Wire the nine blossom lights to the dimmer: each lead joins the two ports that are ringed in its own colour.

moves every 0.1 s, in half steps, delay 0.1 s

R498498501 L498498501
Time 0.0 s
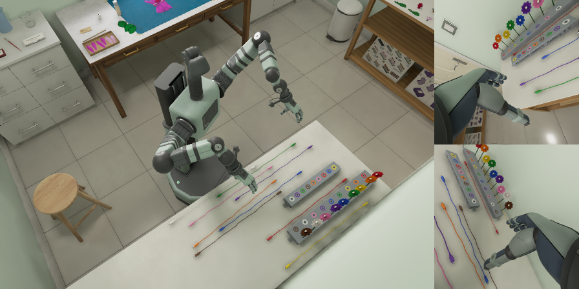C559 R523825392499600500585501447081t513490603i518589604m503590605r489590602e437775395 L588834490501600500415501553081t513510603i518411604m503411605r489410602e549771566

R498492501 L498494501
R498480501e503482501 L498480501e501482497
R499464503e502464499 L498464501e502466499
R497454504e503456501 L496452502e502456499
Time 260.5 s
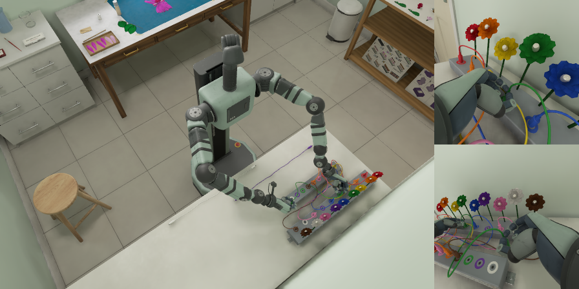C559 R585867386575550544551501414000t515530590i516544592m506537555r492536549e478805397 L650879397504549413401492491000t515469590i516453591m505463554r491465549e613807487

R550466553504534500500e541488510 L498484519t500508500i499489500r500501504
R550464553503534501500e548492514 L497474529i499492500m500500504r500501503
R550464553503534501500 L495458539
R553464554504534500500 L492444545
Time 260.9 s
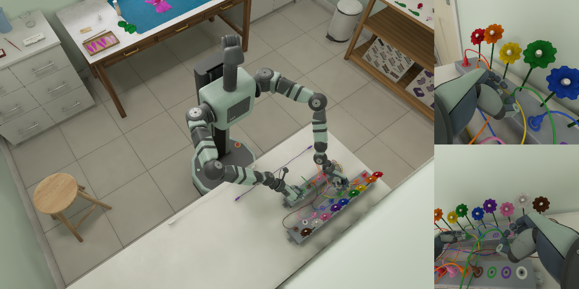C559 R597860396583549526528504404000t515530590i516544592m506537555r492536549e486802399 L650875401504549413401492491013t515478590i514442591m505464562r491466555e615804491

R553464554504534500500m500500501r500499501 L486432548500502500500
R549470551503534501500t500504498i500496498 L485432549500504500500i500502500
R539482545503532501500t500505498i500495497m500500499r500500499 L487450557499510498500i500503500
R526498536503526501500t501506498i501495497 L492474567501518497500
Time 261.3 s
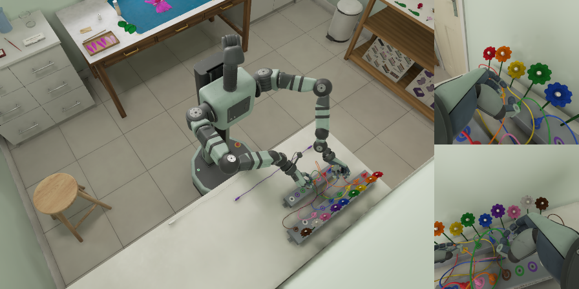C559 R609852407587548506503507400000t515530590i516544592m506537556r492535550e503803406 L648861412502549413400493494013t515479590i514441591m505464562r491467555e620791502

R502526521501518502500t501504499i501496498 L500498579501526497500t500499500
R483552507500510500500i501497498 L507514587500532496500
R472568494m499500501r500500501 L508520588497534495500
R471570488 L508522588497534495500
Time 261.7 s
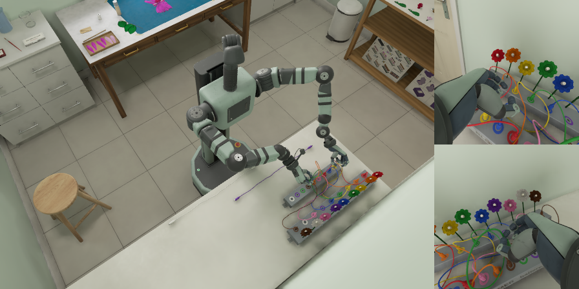C559 R609860410587549496491508401000t515530591i516544592m506537554r492535548e511810411 L648862430486549414401495514012t515478590i514443591m505464562r491467555e624787520

R476560488i500496498 L508522588499532494500
R482548491 L508520584499532494500
R488536495 L506516569500526496500
R495522498 L503512548501518497500
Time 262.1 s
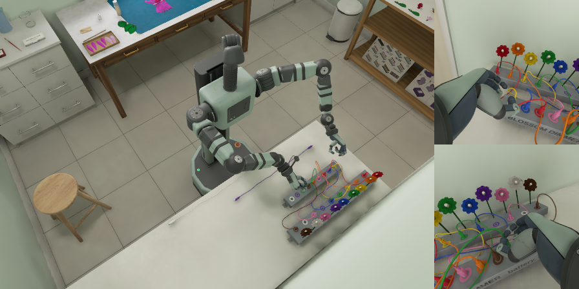C559 R605873408587549496491508401000t515530591i516544592m505537555r492535549e510813410 L650868449468550419407499537012t515478590i514443591m505464562r491467555e626792536

R497510499 L501504524499510498500
hold
hold
L496498500
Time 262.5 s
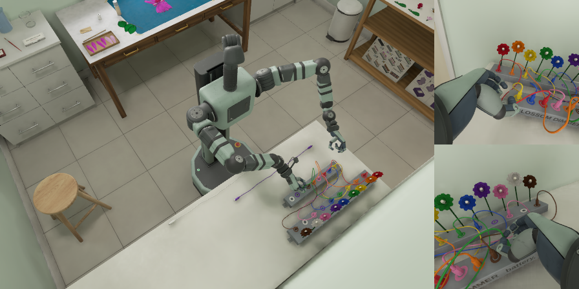C559 R605875408587549496491508401000t515530591i516544592m505537555r492535549e510814411 L651869454463550422410501543012t515478590i514443591m505464562r491467555e625794540

hold
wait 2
R496498500
hold
hold
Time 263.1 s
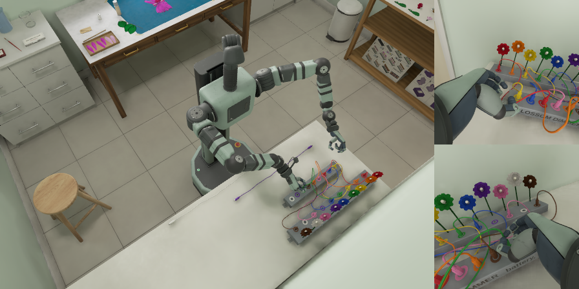C559 R605875408587549496491508401000t515530591i516544592m505537555r492535549e510814411 L650869454463550421409500542012t515478590i514443591m505464562r491467555e625794540

hold
R503502492
R506506486
R503508489
